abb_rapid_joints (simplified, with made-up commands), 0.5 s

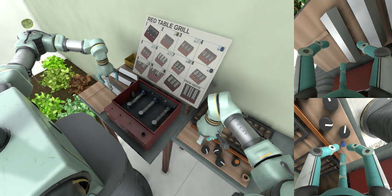R joints 82 46 -92 101 -128 100 86, 497 -252 51, 0 0 -100, -47 88 0, 24, tips 0 -20 146, 17 10 147, -17 9 147. L joints 91 62 -105 108 -121 92 15, 452 350 60, 0 0 -100, 100 -7 0, 80, tips 0 48 147, 42 -24 147, -42 -24 146. Torso joints 400. Base. Camera 147 -286 676, 44 47 -77, 67 -74 -7
T_ROB_R: MoveAbsJ [81.9,46.5,-92.1,100.9,-128.0,100.1,86.3], v10, fine, tool0;
T_ROB_R: g_MoveTo 23.7;
T_ROB_R: Set_thumb [0.0,-20.1,146.4];
T_ROB_R: Set_index [17.3,10.0,146.8];
T_ROB_R: Set_middle [-17.2,9.4,146.8];
T_ROB_L: MoveAbsJ [91.4,61.6,-104.8,107.7,-121.2,91.8,15.5], v10, fine, tool0;
T_ROB_L: g_MoveTo 80.1;
T_ROB_L: Set_thumb [0.0,47.8,146.7];
T_ROB_L: Set_index [41.8,-23.9,146.8];
T_ROB_L: Set_middle [-41.7,-24.2,146.4];
Set_torso [399.6];
Set_base [0.0,0.0,0.0];

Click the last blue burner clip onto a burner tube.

T_ROB_R: MoveAbsJ [79.0,45.9,-92.3,99.6,-129.1,97.5,87.0], v50, fine, tool0;
T_ROB_R: Set_thumb [0.0,-20.2,146.4];
T_ROB_R: Set_index [17.4,10.0,146.7];
T_ROB_R: Set_middle [-16.8,9.5,146.5];
T_ROB_L: g_MoveTo 80.2;
T_ROB_L: Set_thumb [0.0,48.3,146.7];
T_ROB_L: Set_index [42.2,-24.0,146.8];
T_ROB_L: Set_middle [-41.7,-24.3,146.3];
Set_base [-0.1,-0.2,0.0];
